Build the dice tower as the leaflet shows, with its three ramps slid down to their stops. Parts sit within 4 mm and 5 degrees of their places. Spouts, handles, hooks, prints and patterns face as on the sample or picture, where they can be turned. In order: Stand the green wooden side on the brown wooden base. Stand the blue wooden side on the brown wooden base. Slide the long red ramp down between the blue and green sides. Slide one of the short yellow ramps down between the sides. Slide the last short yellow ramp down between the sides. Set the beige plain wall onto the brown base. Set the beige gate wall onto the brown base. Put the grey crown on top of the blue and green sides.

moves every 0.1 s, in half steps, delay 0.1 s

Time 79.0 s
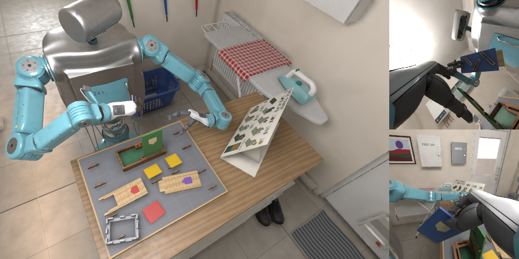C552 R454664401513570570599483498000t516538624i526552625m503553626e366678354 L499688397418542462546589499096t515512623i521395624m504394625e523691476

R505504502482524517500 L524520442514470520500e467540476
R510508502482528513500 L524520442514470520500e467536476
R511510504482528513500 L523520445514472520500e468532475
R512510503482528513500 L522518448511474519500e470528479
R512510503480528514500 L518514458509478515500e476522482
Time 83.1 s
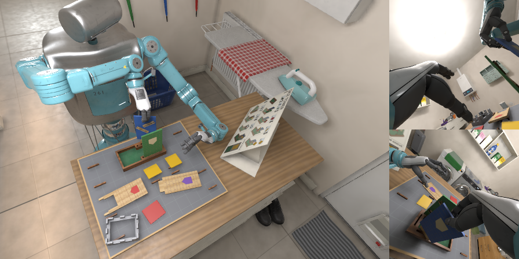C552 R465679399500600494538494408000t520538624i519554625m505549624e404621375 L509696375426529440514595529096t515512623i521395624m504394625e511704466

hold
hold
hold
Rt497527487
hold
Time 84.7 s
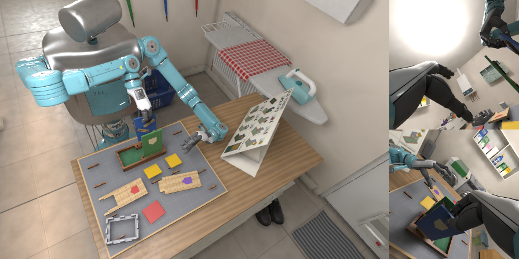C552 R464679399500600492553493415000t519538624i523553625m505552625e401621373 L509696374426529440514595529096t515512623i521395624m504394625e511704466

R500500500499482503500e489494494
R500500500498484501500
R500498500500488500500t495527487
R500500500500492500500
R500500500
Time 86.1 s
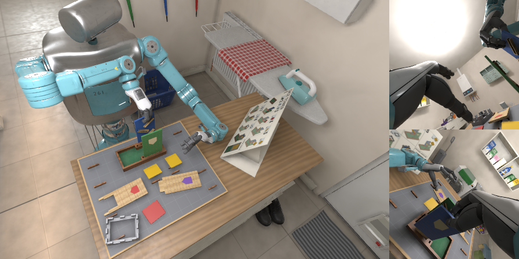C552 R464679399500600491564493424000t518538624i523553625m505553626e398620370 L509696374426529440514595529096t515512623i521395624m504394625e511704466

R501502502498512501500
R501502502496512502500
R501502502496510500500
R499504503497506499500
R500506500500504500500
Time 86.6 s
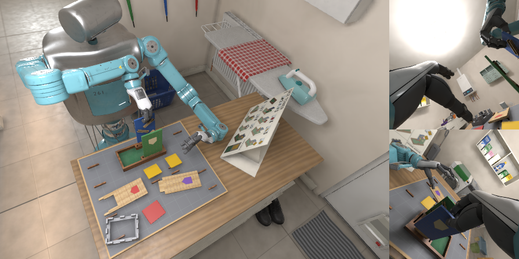C552 R464680399499599488557491418000t518538624i523553625m505553626e401620373 L509696375426529440514595529096t515512623i521395624m504394625e511704466

R500510500
R500510500
R500508500
R500508500
hold
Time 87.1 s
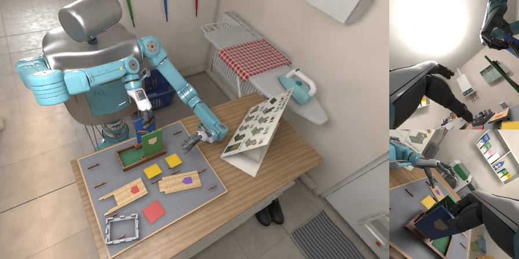C552 R464681399499599488556491417000t517538624i523553625m505553626e402621373 L509696375426529440514595529096t515512623i521395624m504394625e511704466

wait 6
R498508501
R498512501
R500516500
R500522500
R499528498
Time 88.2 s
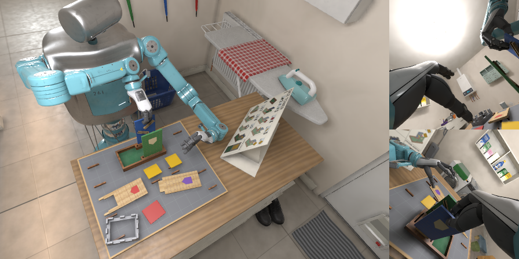C552 R464682399499599488556491417000t517538624i523553625m505553626e402621373 L509696375426529440514595529096t515512623i521395624m504394625e511704466

R497530499e509524496
R498530501t495527487m500489494e509532491
R498528501501500502500e510532493
R498522501e506522495
R497518499501500502500t502527487
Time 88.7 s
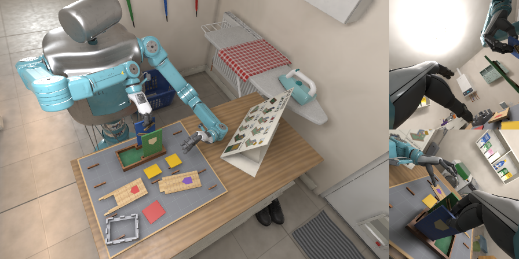C552 R465686399499599488555490417000t516538624i523553625m505553626e403626372 L509696375426529440514595529096t515512623i521395624m504394625e511704466

R497514499
R497508499
R498504501
R498502501
hold
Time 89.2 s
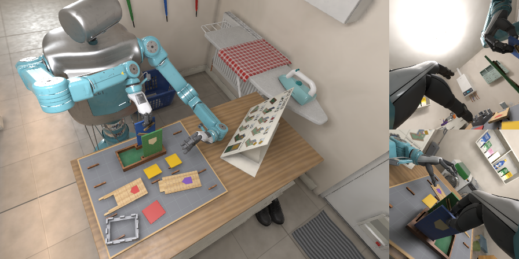C552 R464686399499599488555491417000t517538624i523553625m505553626e403627372 L509696375426529440514595529096t515512623i521395624m504394625e511704466

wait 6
Rt500514495i498492497m500494498
Rt500499500i500499500m500499500
Ri500501500m500501500
Rt500499500i500501500m500502500
Rt500499499i500502499m500502499
Rt500498500i500503500m500503500
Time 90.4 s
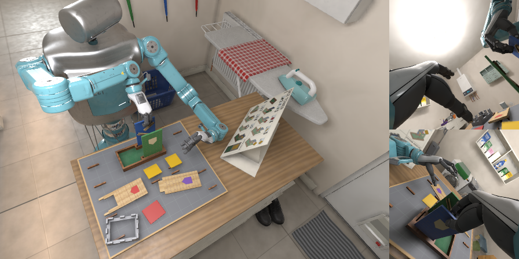C552 R464686399498599488555491417004t517536624i523555625m505555626e403627372 L509696374426529440514595529096t515512623i521395624m504394625e511704466

Rt499491500i500510500m500510500
Rt498490500i499511500m500511499
Rt498494500i498508500m500508499
hold
Rm499501500
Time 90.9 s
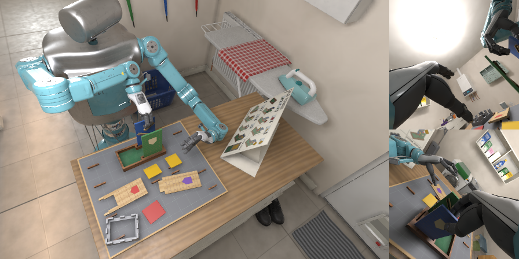C552 R464686399498599488555491417024t515527624i522566625m505566625e404627372 L509696374426529440514595529096t515512623i521395624m504394625e511704466

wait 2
R500498500
R500490500
R500480500
R501470497
R502458490
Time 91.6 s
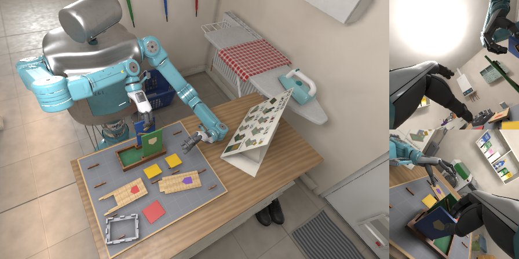C552 R464683399498599488556491417024t515527624i521566625m504566625e403626372 L509696374426529440514595529096t515512623i521395624m504394625e511704466

R502446475502498499500
R504438456503496496500
R505438440505496496500
R504442429505494496500
R507464426506494495500e450500468
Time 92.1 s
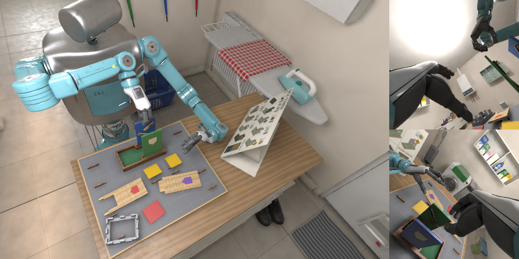C552 R465668389501600491557492419024t515527624i521566625m504566625e395621368 L509696374426529440514595529096t515512623i521395624m504394625e511704466

R507496426506494495500e456514468
R509532430507494497500
R511562433507494497500
R511580435507494497500
R510584436507494497500
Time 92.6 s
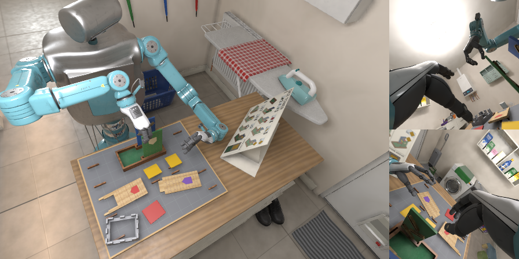C552 R468674370505600498562495422024t515527624i521566625m504566625e385628359 L509696374426529440514595529096t515512623i521395624m504394625e511704466

R509580438505494497500e481554478
R509576443505496497500e483548483
R508562452505496497500e490540489
R507542468e495528494
R502522481502498499500e496514497
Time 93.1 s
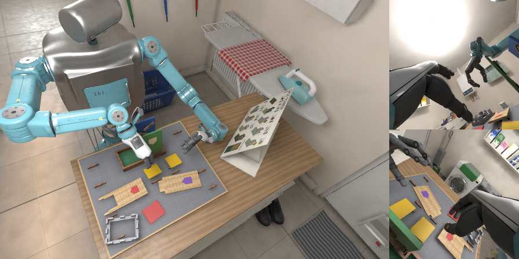C552 R470693356506600503566499424024t515527624i521566625m504566625e380642353 L509696374426529440514595529096t515512623i521395624m504394625e511704466

R499510494
hold
hold
hold
Rt500499501i500502501
Rt500491502i499512502m500493496
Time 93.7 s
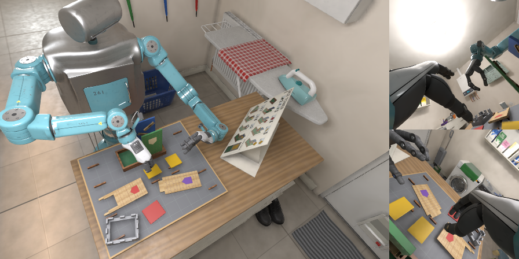C552 R470696354506600504566499425024t515527624i521566625m504566625e379644353 L509696374426529440514595529096t515512623i521395624m504394625e511703466

Rt500477502i497525502m501481478
Rt500468500i495533499m502479462
Rt500469497i495525497m502485460
Ri496515496m501495474
Ri498506498
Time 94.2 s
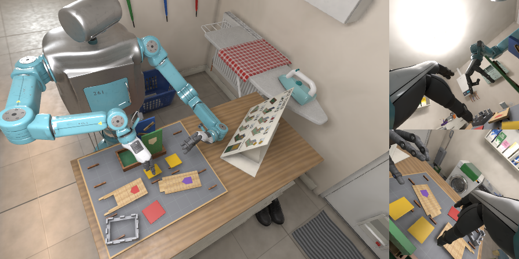C552 R470695354506600504566499425063t515494625i516600626m506543584e379643353 L509696374426529440514595529096t515512623i521395624m504394625e511703466

Rm500500494
Rm500500496
hold
Rt500505501i500499500 Lt500498501i500501500m500501500
R503504492t500511502i500493502 L495500498497500499500t500492501i500507501m500507500
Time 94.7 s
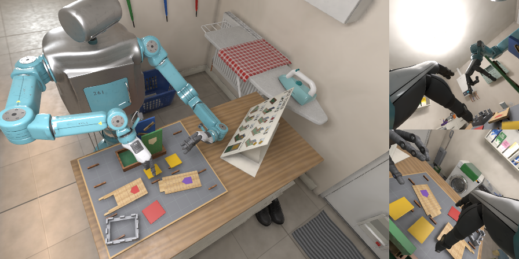C552 R470695354506600504566499425071t515488623i515605624m506543575e379643353 L509696374426529440514595529096t515512623i521395624m504394625e511703466

R507510481502500499500t500516501i500489501 L489500494494500496500t500487501i500512501m500512500
R512524464505500496500t500513500i500485501 L477500489489502492500t500487500m500512500
R516536444506500493500t500510500i500488500 L466498485485504487500t500489500m500512500
R519544427507502492500i500489500 L458498482482504484500t500488500i500506499m500512500
R524548418507502492500t500506500i500495500 L457498483479504483500t500486500i500509499m500512500
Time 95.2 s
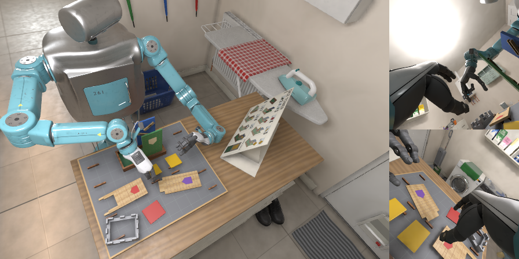C552 R473701345510599507566499425045t515506624i515588625m506543575e379648352 L503696372427529438521596520072t515495624i521408626m504409625e509704463

R525552417507500490500t500502500i500499500e518538505 L465500486483502488500t500487500i500510500m500512500
R525552417507500490500t500508500i500495500m500500498 L478500490489502492500t500489500i500511500m500512500
R524550420507500490500t500501500i500498500m500500499 L489500494496502495500t500491500i500512500m500512500
R522546425507500490500t500504500i500494500 Lt500491500i500512500m500511500
R518536443503500492500t500498500i500501500 Lt500498500i500511500m500505500
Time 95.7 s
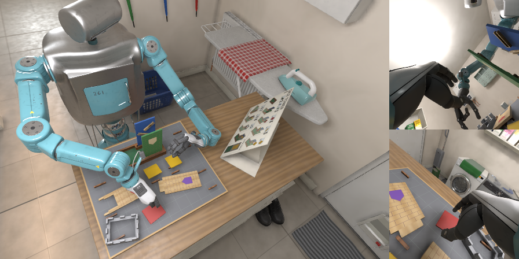C552 R480715324517597515566500425035t515512625i515582625m506543574e385659355 L497695369428529436530595509037t515478625i521425626m504428625e506705460

R512524464502502495500 L501502502500500500500t500497500i500505500m500504500
R507512481 Lt500499500m500501500
R503504492 Lt501494499i500503499m500503500
L500500500t500498500i500502500m500501500
Lt500497499i500503499
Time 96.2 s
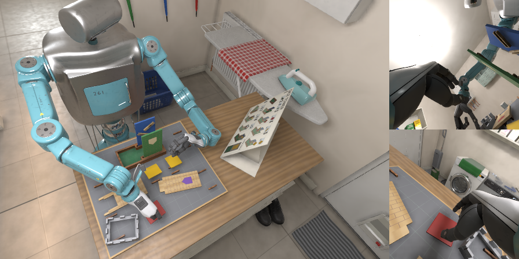C552 R482719316520597516565500424037t515511625i515583625m506543574e391664359 L497696369428529436530595509024t515473624i521433625m504434625e506705460

Lt500501500i500500501
hold
Li500499500
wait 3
R500504500
R499510503
R498518505500498500500
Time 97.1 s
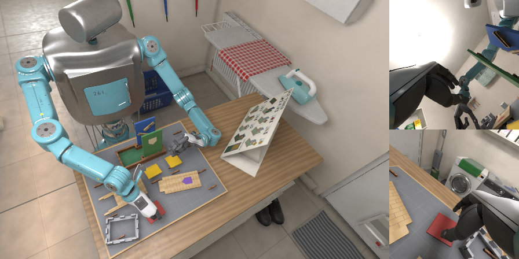C552 R482720317520597516565499424037t515511625i515583625m506543574e391664359 L497695369428529436530595509024t515473624i521434625m504434625e506705460

R497524504
R499528503
R499526503
R499522503
R500518500
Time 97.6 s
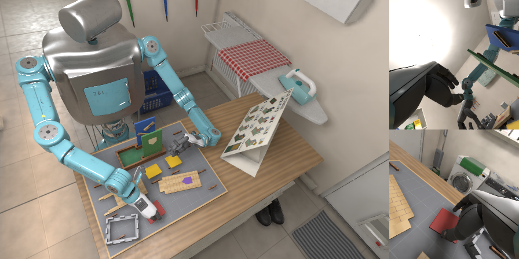C552 R482726317520597516566499424037t515511625i515583625m506543574e391668359 L497696369428529436530595509024t515473624i521434625m504434625e506705460

R500512500
R500506500
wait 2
Rt500502500i500497500
Rt500504500i500495500
hold
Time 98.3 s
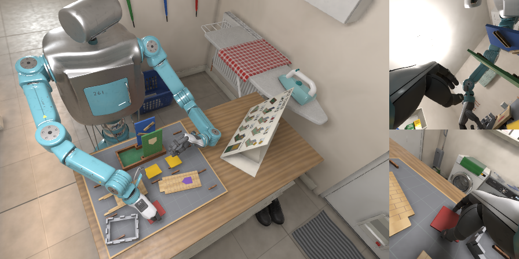C552 R482728317520597516566499424036t515511625i515581625m506543574e392669360 L497695369428529436530595509024t515473624i521434625m504434625e506705460

Rt500504500i500495500
Rt500504500i500495500
Ri500499500
Rt500504500
Rt500504500
Rt500505500
Rt500506499i501493499
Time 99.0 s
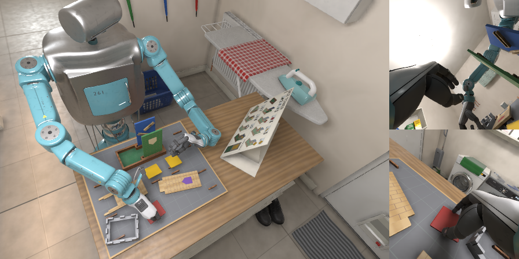C552 R482728317520597516566499424030t516516625i515578626m506543574e392669360 L497695369428529436530595509024t515473624i521434625m504434625e506705460

Rt500513498i501485498m500500497
Rt501519496i502479496
Rm501500497
Rm501500497
R500502500502500499500m500500497
Rm500500497
hold
Rm500500497
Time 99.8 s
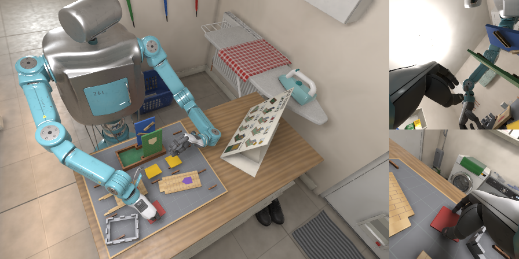C552 R482728317520596517565500424030t516516625i515578626m506543568e392669360 L497695369428529436530595509024t515473624i521434625m504434625e506705460

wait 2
R500500500t501518497i502482497m500501498
R500498500t500517497i501483497m500501498
R500494500t500516497
R501488502i501484497m500501498
R500480500t501515497
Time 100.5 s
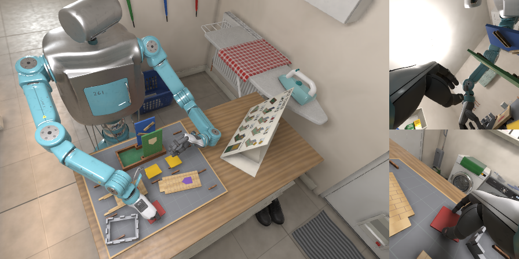C552 R482728317520596517566500424031t515516625i515578626m506544564e392669360 L497696369428529436530595509024t515473624i521434625m504434625e506705460

R501474502
R502468510499500498500t501515498e485476487
R501464522500500496500
R501458544505500491500
R501454564505500487500
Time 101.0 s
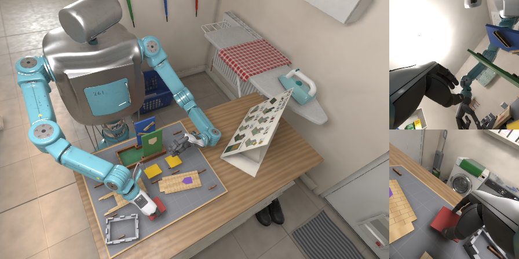C552 R482720320522596517565498424031t515515625i515577625m506545562e388664357 L497696369428529436530595509024t515473624i521434625m504434625e506706460

R502450579506500484500
R502448585507500481500
R504446589507500481500
R504448589507500481500
R504452584507500481500e480494494
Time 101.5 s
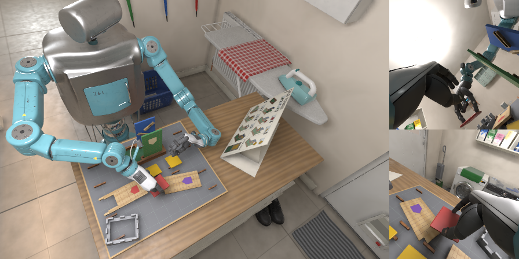C552 R483707340536591521564492424031t515515625i515577625m506545562e377661352 L497695369428529436530595509024t515473624i521434625m504434625e506706460

R502458574508500483500
R502468556506500489500
R501480535504500494500
R501490517
hold
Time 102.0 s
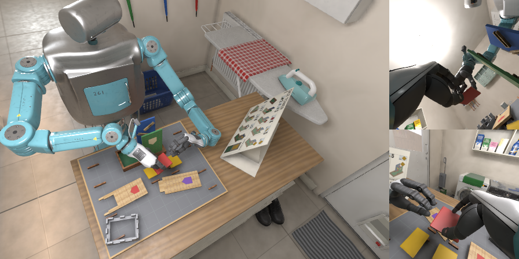C552 R484697357547585525563487423031t515515625i515577625m506545562e374660351 L497695369428529436530595509024t515473624i521434625m504434625e506706460

hold
hold
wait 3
L496502497
L490504493498500501500
L483506488
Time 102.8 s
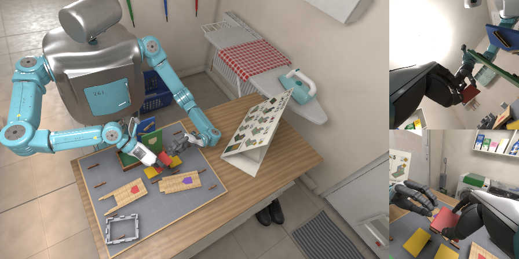C552 R484696358547585525563488423031t515515625i515577625m506545562e374660351 L496696369428529436530595509024t515473624i521434625m504434625e506706460

L479508483498502501500
L480508481
L482506484
L486504489
L493502494
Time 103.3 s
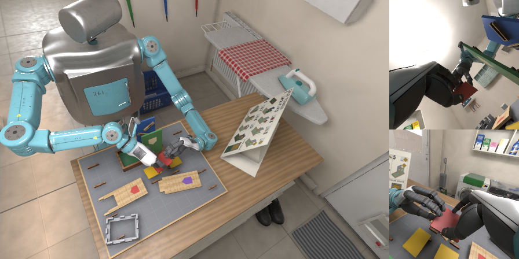C552 R484696358547585525563488423031t515515625i515577625m506545562e374660351 L492697365427527437529595508024t515473624i521434625m504434625e503706456

hold
L499500498
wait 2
Lt501493500i500507500m500507500
Lt500490501m499507501
Lt501490501i500507500m500507501
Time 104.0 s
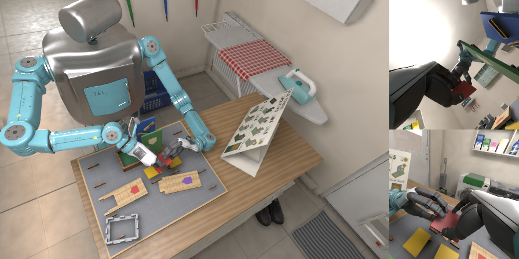C552 R484696358547585525563488423031t515515625i515577625m506545562e374660351 L490698364428527437529595508022t515472624i521435625m504435625e502706455

Lt500493500i500507500m500507500
Li500507499
Li500504500m500504499
Lt500497499i500502500
Lt500495499i500503500m500502499
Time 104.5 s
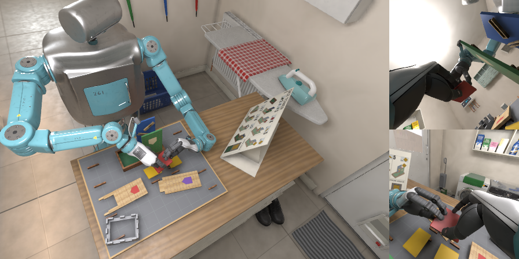C552 R484696358547585525563488423031t516515625i515577625m506545562e374660351 L490698364428527437529595508003t516463625i521445625m504445626e502706455

Lt499494498i500504500m500503498
Lt499493498m500504498
Lt499492497i499505498m500504497
Lt499491497i499504498
Rt500514498i501486498 Lt499490497i499499500
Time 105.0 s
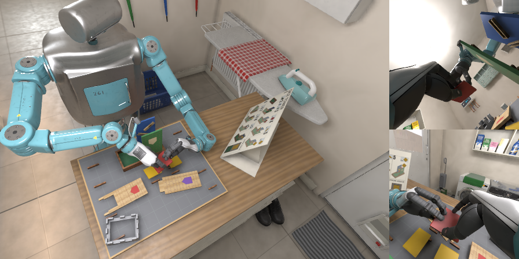C552 R484696358547585525563488423031t516515625i515577625m506545562e374660351 L490698364427527437529595508001t515462625i521446626m504446625e502706455

Rt500509499i501491499m500499503
Rt499500500i500501500m500498507
Rt500493500i500507500m500500508 Lt498500500i501503499m501502501
Rt500492500i500509500m500501507 Lt498501500i501502499m501503501
Rt500492500m500500506 Lt498502500i502501499m501504500
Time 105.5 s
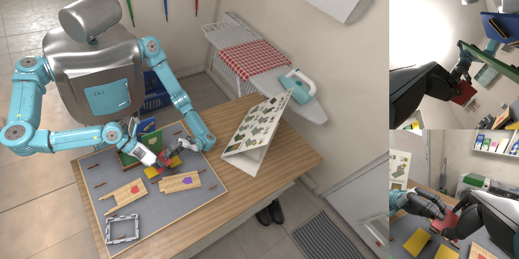C552 R484696358547585525563488423035t515513625i515581626m506544569e374660351 L490698364427527437529595508002t514461624i521444626m504444626e502706455

Rt500497500i500503500 Li501501499m501505499
Lt499498499i500502499m500505498
Lt500495499i499503499m499504497
hold
R500496500
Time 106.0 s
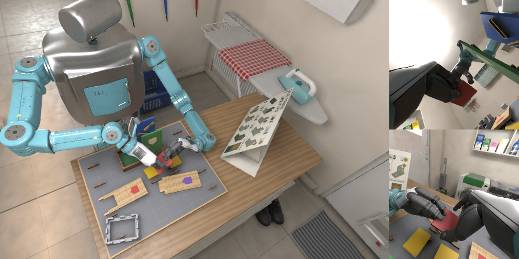C552 R484696358547585525563488423042t515508625i515586626m506543574e374660351 L491698364428527437529595508002t513463625i522445625m504448625e502706455

R497488499
R493480499 L502500504
R484474499503502501500 L509500514t500496499i499501500m501497501
R475472498507506501500 L520500528499502498500t501494498m502495501e517496523
R460478499514512502500 L534500548500504496500t502492497i499503499m502495501
